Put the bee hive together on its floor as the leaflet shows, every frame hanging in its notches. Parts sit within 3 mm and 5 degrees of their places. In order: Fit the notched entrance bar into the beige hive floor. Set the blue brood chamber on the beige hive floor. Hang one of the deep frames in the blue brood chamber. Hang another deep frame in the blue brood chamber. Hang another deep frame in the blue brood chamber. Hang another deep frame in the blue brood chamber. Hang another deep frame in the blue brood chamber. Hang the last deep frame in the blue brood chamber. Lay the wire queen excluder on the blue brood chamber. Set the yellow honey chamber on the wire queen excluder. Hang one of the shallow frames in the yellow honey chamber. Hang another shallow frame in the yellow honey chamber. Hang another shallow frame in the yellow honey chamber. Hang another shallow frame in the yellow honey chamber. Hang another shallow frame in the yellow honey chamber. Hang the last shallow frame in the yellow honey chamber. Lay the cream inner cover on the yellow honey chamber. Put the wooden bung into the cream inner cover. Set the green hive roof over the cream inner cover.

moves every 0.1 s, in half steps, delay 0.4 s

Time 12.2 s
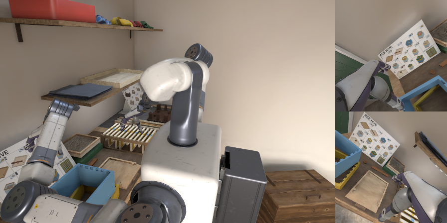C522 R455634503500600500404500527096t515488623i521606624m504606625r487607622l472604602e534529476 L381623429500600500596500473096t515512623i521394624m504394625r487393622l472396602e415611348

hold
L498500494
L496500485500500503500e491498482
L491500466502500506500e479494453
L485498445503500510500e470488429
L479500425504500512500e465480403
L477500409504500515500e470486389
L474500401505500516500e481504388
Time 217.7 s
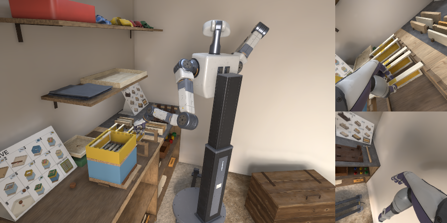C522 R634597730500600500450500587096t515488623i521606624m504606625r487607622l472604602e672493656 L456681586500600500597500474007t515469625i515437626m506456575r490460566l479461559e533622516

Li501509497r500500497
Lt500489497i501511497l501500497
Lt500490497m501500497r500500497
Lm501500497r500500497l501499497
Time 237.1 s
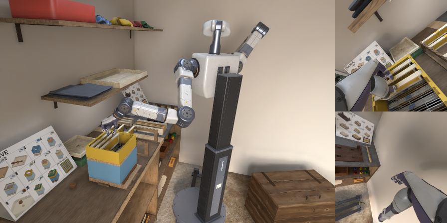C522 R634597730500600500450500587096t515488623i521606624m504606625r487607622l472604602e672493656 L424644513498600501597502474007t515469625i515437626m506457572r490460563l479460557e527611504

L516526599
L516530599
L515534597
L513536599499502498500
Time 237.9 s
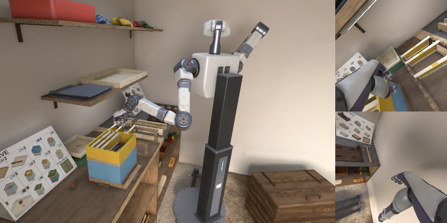C522 R634598730500600500450500587096t515488623i521606624m504606625r487607622l472604602e672493656 L430652554499600501597501474007t515469625i515437626m506456574r490460566l478461559e527623516

L515548587e491522537
L510550578e489516531
L508550562e485508517
L505542539e492504509
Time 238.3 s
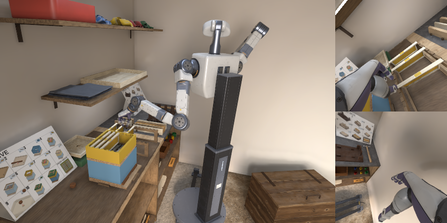C522 R634598730500600500450500587096t515488623i521606624m504606625r487607622l472604602e672493656 L433661575500600500596500474007t515469625i515437626m506456574r490460566l478461559e525630526

L504534518e501504512
L502526506
L503516500
hold
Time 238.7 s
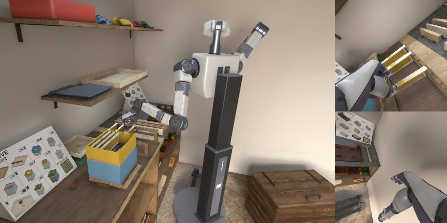C522 R634598730500600500450500587096t515488623i521606624m504606625r487607622l472604602e672493655 L434671590500600500596500474007t515469625i515437626m506456574r490460566l478461559e522633532

hold
hold
L497506500
L496512498499502498500
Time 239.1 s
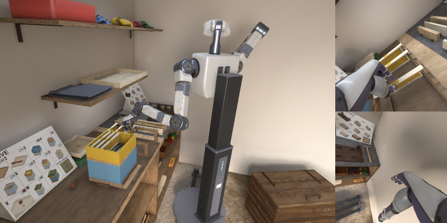C522 R634598730500600500450500587096t515488623i521606624m504606625r487607622l472604602e672493656 L435676592500600500596500474007t515469625i515437626m506456574r490460566l478461559e523634533

L496516498
L499518498
L500518500
L501514502
L501508502
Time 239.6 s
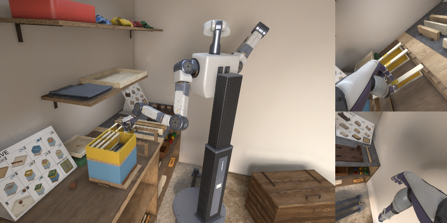C522 R634598730500600500450500587096t515488623i521606624m504606625r487607622l472604602e672493656 L434677592500600500596499473007t515469625i515437626m506456574r490460566l478461559e523634533

hold
hold
Lt500494500i501507500
hold
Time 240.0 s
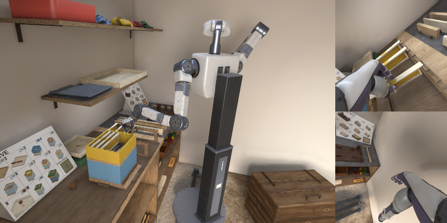C522 R634598730500600500450500587096t515488623i521606624m504606625r487607622l472604602e672493656 L434681592501600500596499473007t515469625i515437626m506456574r490460566l478461559e523634534

Li501507500
Lt500497499i501505498
Lt501493497i502509496m500500498r500500498l501500498
Lt501492497i502509496m500500497r500500497
Lt501490497i501510497l501500497
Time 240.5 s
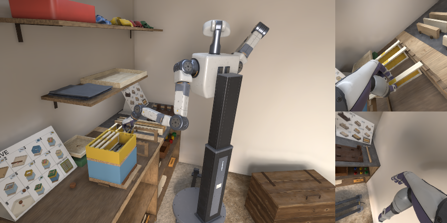C522 R634598730500600500450500587096t515488623i521606624m504606625r487607622l472604602e672493656 L434681592501600500596499473003t515467625i516440627m506456574r490460566l478461559e523634534

Li501509498m500500497r500500497
Lm500500497r500500497l500500498
hold
Li501510497m500500497r499500497l500500498
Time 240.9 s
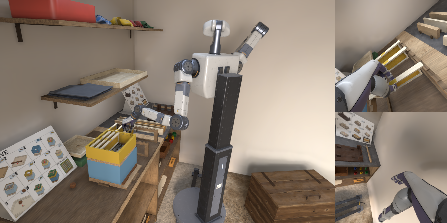C522 R634598730500600500450500587096t515488623i521606624m504606625r487607622l472604602e672493656 L434681592501600500596499473002t515467624i516442626m506456572r491460565l479461558e523634534

L500498500
L500488500m500500497r500499497l500499498
L500476500
L500454500
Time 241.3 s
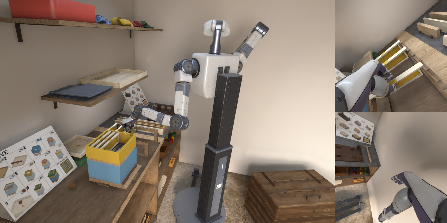C522 R634598730500600500450500587096t515488623i521606624m504606625r487607622l472604602e672493656 L434681592501600500596499473002t515466624i516442626m506456569r491460561l479460555e523634534

L499434498
L498424494m500499499r499499499l500499499
L499422486498500501500
L498418468
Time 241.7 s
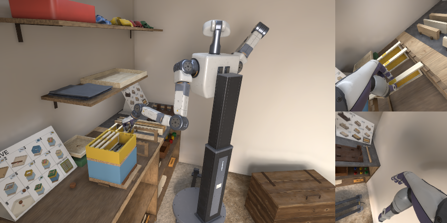C522 R634598730500600500450500587096t515488623i521606624m504606625r487607622l472604602e672493656 L434678592500600500596500473002t515466624i516442626m506456566r490459559l479460553e523634534

L499412450497500500500
L498414436
L497420424497500500500
L497430414497500500500
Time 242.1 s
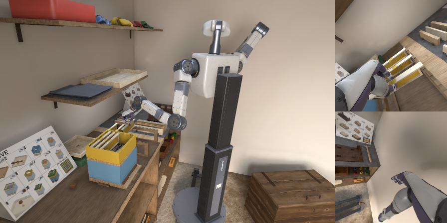C522 R634598730500600500450500587096t515488623i521606624m504606625r487607622l472604602e672493656 L434663590500600499596500473002t515466624i516442626m506455565r490458558l478459552e520632531

L496438410
L495450402
L494464398
L492478392
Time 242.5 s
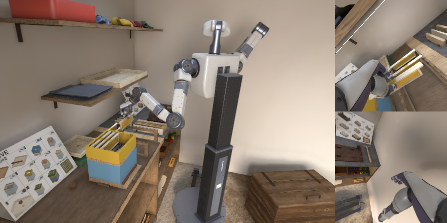C522 R634598730500600500450500587096t515488623i521606624m504606625r487607622l472604602e672493656 L434645577500600498596500473003t515466624i516442626m506455565r490458557l478459552e517627522

L492490392
L491496388500500500500
L491498388
L491498388502500499500
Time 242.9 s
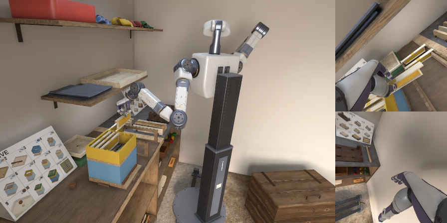C522 R634598730500600500450500587096t515488623i521606624m504606625r487607622l472604602e672493656 L433634559500600497596500473003t515466624i516442626m506455565r490458557l478459552e521619512

L491498391
L490500399503500500500
L492506412
L495510438
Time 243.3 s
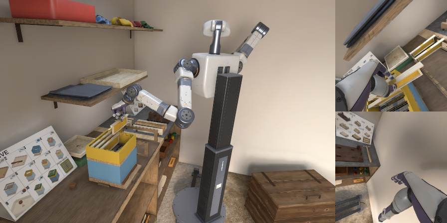C522 R634598730500600500450500587096t515488623i521606624m504606625r487607622l472604602e672493656 L432632533500600497596499473003t515466624i516442626m506455565r490458557l478459552e528614506

L497512467
L499508486500500500500
hold
hold
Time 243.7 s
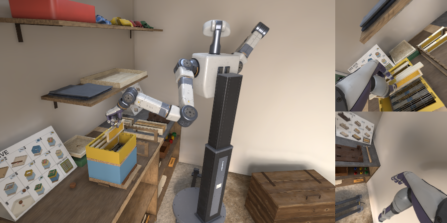C522 R634598730500600500450500587096t515488623i521606624m504606625r487607622l472604602e672493656 L430632511500600500596500472003t515466624i516442626m506455565r490458557l478459552e530609502

hold
L500512500
L500524500
L500542500
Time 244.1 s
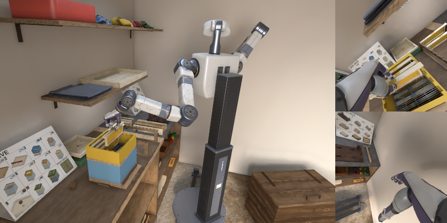C522 R634598730500600500450500587096t515488623i521606624m504606625r487607622l472604602e672493656 L430634506500600500596500472003t515466624i516442626m506455565r490458557l478459552e530609502

L500556500
L500552500
L501540502
L502528499
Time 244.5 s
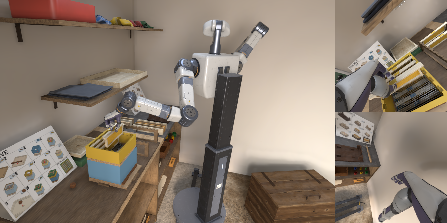C522 R634598730500600500450500587096t515488623i521606624m504606625r487607622l472604602e672493656 L430637506500600500596500472003t515466624i516442626m506455565r490458557l478459552e530609503

L502520499
L500512500
hold
hold
